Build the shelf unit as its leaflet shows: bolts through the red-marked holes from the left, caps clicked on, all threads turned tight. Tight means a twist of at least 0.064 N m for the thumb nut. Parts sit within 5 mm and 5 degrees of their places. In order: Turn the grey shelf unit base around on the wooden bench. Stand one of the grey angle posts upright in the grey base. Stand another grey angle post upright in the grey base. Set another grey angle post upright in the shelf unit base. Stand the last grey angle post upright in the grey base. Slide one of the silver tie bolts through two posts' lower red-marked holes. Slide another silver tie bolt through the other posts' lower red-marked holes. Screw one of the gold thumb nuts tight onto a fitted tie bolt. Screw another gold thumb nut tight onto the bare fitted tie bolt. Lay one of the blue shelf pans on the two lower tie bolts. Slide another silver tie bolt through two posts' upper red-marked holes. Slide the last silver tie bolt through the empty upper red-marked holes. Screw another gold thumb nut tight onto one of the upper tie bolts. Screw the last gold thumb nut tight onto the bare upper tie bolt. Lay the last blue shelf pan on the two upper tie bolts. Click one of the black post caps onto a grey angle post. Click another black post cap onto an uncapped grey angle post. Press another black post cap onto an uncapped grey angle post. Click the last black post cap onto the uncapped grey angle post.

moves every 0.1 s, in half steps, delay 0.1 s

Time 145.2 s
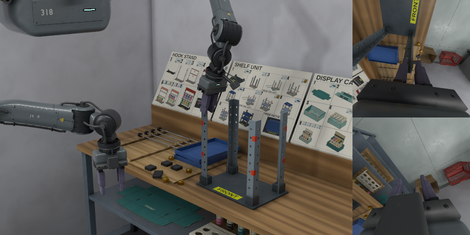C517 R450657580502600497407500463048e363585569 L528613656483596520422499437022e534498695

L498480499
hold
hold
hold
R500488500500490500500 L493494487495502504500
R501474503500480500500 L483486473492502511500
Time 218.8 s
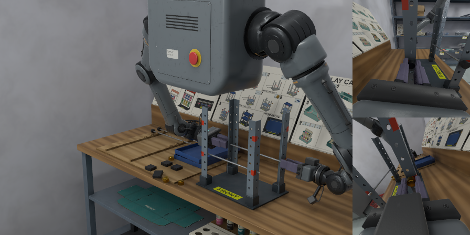C517 R595657635434500575573528563023e614606529 L552656685566501425428528437019e476584699

R497500501432500577500 L503500495567502425500e515516490
R499500502457500547500 L505500496541502452500
hold
L505500496502500496500
hold
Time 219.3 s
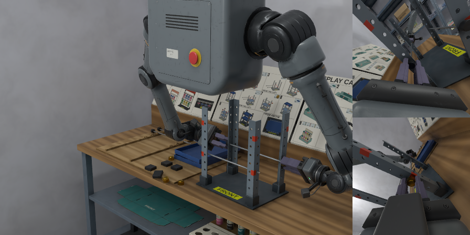C517 R594657635434500575549576542023e610608532 L551656685566501425451577458019e478588696

R498500504500500500510
R499500502500500500508
L503500495
hold
R500500500503500495500 L503500495494500506500
R504500497529500466500 L504500497471500534500
R505500496557500435500 L504500497443500565500
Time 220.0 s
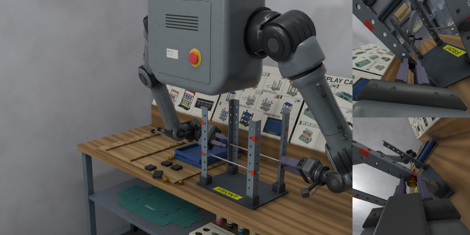C517 R594657636434500575550575543031e610608532 L551656685566501425450575457019e478588696

R504500497569500421500 L505500496431500579500
R501500498572500420500 L503500495428500582500
R501500498572500420500 L503500495428500582500
R502500496570500419500 L503500495428500582500
R501500498571500417500 L503500495428500582500
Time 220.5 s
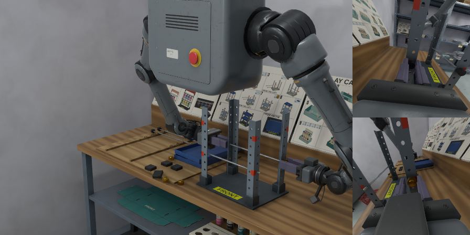C517 R594657635434500575574480565031e617604528 L552657685566501425426481435019e474582700

R501500498570500419500 L503500495429500583500
R501500498572500420500 L503500495429500583500
R501502498572500420500 L505500496429500583500
R501500498572500420500 L504500497428500582500
R501500498570500419500 L502500496429500583500
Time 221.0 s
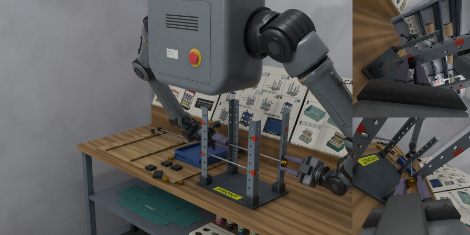C517 R594657635434500575532409528031e621600527 L551656685565501424468410471019e473581700

R501500498570500419500 L503500495429500583500
R500500500567500425488 L503500495434500578500
R503500499540500453500 L505500496459500548500
hold
R501500498503500499500
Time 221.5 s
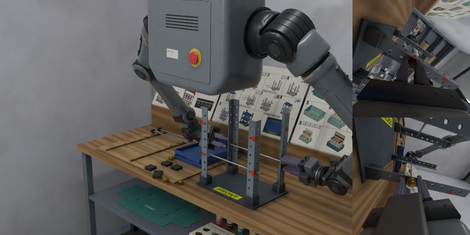C517 R594657635433501575467410471031e626596527 L551656685565501424533410528019e473581700

hold
hold
R496500503494500506494 L500500500505498496500
R497500501468500535500 L500500500529500466500
R497500501440500566500 L501502498557500435500
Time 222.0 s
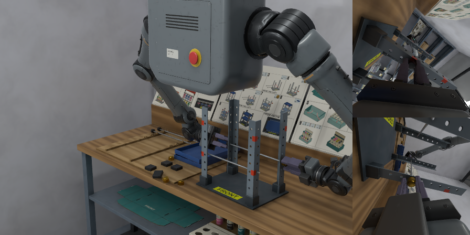C517 R595657635434500575467410471024e626596527 L552656684565501424532409527019e473581700

R499500502431500579500 L501500498569500421500
R499500502428500582500 L501500498571500417500
R498500504426502581500 L500500500571500417500
R499502502428502582500 L501500498571500417500
R499502502428500582500 L501500498571500417500
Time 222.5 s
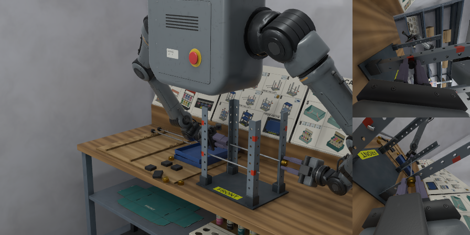C517 R595656635434500575543418538024e620601527 L552657685566500425457418462019e473581700

R499502502428500582500 L501500498572502418500
R499504502428500582500 L501500498572502418500
R499504502428500582500 L501500498570500419500e508508497
R499504502426500581500 L501500498570500419500
R497504501426500581500 L501500498571502417500
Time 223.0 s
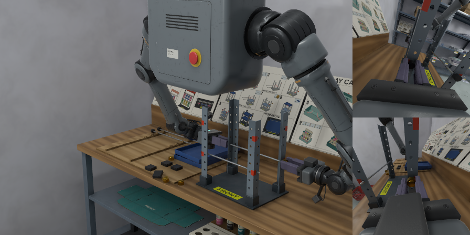C517 R595656635434499575575507566024e614606529 L552656684566501425425508434019e475584699

R497504501426500581500 L503500499571502417500
R497504501432500577500 L501500498565500424500
R497504501459500548500 L501500498540500453500
R497502501484500517500 L501500498516500483500
hold
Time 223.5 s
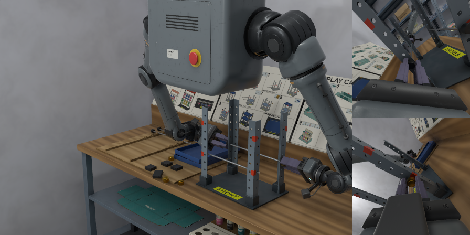C517 R595656635434500575548576543024e610608531 L552656684565500424451577458019e478588696

hold
R499502502498500499510 L503502499
R499502502498500499507
L501502498499500502500
hold
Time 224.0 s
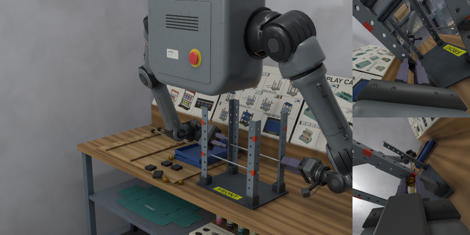C517 R595656635434500575548577542024e610608531 L552656684565500424452577459019e478588696

hold
L502500501
R501500498506500494500 L502500501494500506500
R501500498532500465500 L500500500470500536500
R500500500558500433500 L500500500443500565500
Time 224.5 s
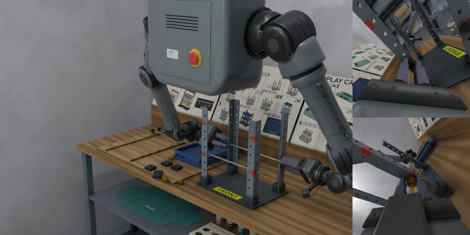C517 R594657635434500575557566549031e611608531 L552656684566500424443566451019e478587697

R500500500569500421500 L499500502431500579500
R500500500570498419500 L500500500430500581500
R502500501570500419500 L500500500430500581500
R500500500572500420500 L500500500430500581500
R499500497572500420500 L500500500430500581500
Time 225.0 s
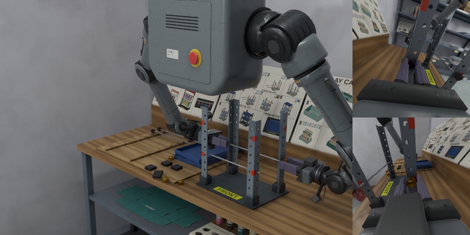C517 R594657635434500575571470563031e617604528 L552656684565500424428470438019e474583700

R501500498572500420500 L500500500430500581500
R500500500570500419500 L500500500430500581500
R500500500570500419500 L500500500430500581500
R500500500572500420500 L500500500430500581500
R500502500572500420500 L500500500430500581500
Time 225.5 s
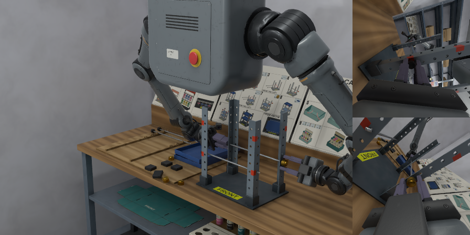C517 R594657635434500575517403515031e623599527 L552657684565500424483403485019e473581700

R500500500572500420500 L500500500430500581500
R500500500567500425488 L500500500436500575500
R501500498540500453500 L500500500461500545500
L500500500487500516500
R500500500501500498500
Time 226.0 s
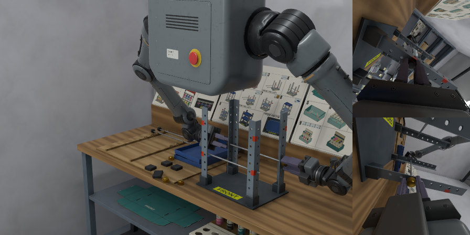C517 R594657635433500575466411470024e626596527 L552657684565501424534411529019e473582700

R499500502494500506500 L500500500506500494500
R499500502468500535500 L500500500530500464500
R499500502442502567494 L500500500558500433500
R500500500431502579500 L501498498569500421500
R500500500428500580500 L501498498570500419500
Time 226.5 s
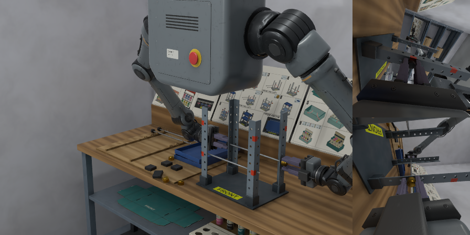C517 R594657635434500575507400506024e623599527 L552656684566501425493400493019e472581700

R499500502428500580500 L500500500570502419500
R499502502428500580500e475522505 L500500500570502419500
R500502500428500580500 L501500498570500419500
R500502500428500580500 L499500497570500419500
R500502500428500580500 L501500498571500417500
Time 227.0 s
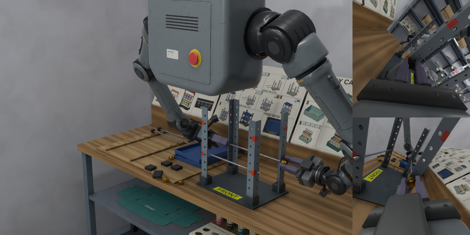C517 R594656635434500575568457560024e617604527 L552656684566501425432458440019e474582700

R499502502428500580500 L500500500570500419500
R499504502428500582500 L500500500570502419500e510510494
R500504500428500582500 L500502500570500419500
R500502500428500580500 L501500498570500419500
R500502500434498574500 L501500498566500426500
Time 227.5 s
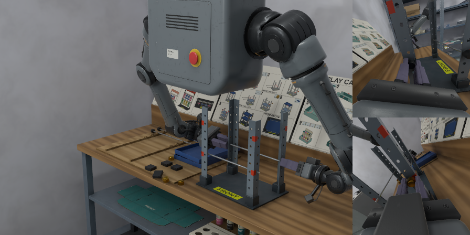C517 R594656635434500575566548558024e612607530 L552656684566500425434548442019e476585698

R500502500458498546500 L502500501540500453500
R499502502485500515500
L501500498503500499500
hold
hold
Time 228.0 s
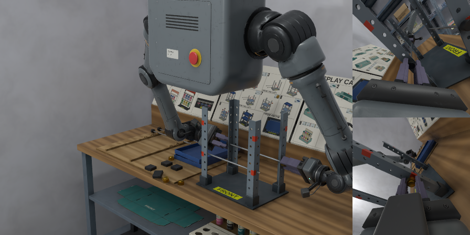C517 R594656635434500575548577542024e610609532 L552656684566501424452577459019e478588697

hold
R500502500501500498510
R499502502501500498507
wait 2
R500500500514500482500 L500500500485500515500
R500500500542500450500 L500500500459500548500
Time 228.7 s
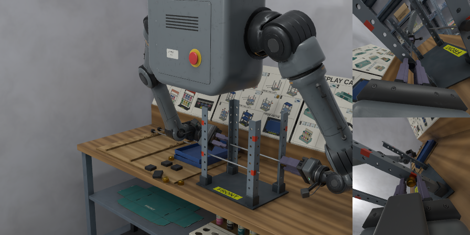C517 R594657635434500575549575543031e610608532 L552656684566501425450576457019e478587697

R502498501563500427500 L500500500437500573500
R502500501572500420500 L499500502430500581500
R501500498572500418500 L500500500430500581500
R501500498570500419500 L500500500430500581500
R500500500570500419500 L500500500430500581500
